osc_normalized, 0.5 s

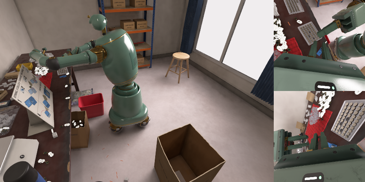R 602 161 835, 71 50 -50, 0 -71 -71, 11. L 603 218 861, -1 -71 -71, -100 2 0, 17. Base. Camera -431 1236 1450, 20 -78 -59, -97 -24 0

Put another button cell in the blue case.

[0.000, 0.000, 0.000, 0.000, 0.000, 0.000, 0.86, -0.002, -0.067, -0.064, 0.005, 0.006, 0.004, 0.69, 0.000, 0.000, 0.000]
